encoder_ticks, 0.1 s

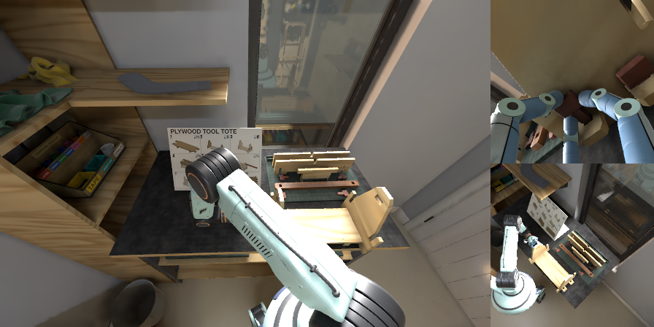R joints -26 63 99 -46 102 -21, 324 -21 68, -34 -94 1, -23 7 -97, 23, tips 0 -20 146, 17 8 146, -18 9 147. Torso joints 302. Base. Camera 45 181 696, 65 -25 -72, -37 -93 0
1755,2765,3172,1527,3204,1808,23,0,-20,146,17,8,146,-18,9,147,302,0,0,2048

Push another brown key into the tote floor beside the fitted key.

1756,2766,3171,1527,3201,1807,10,0,-20,146,15,8,145,-16,8,146,302,0,0,2048
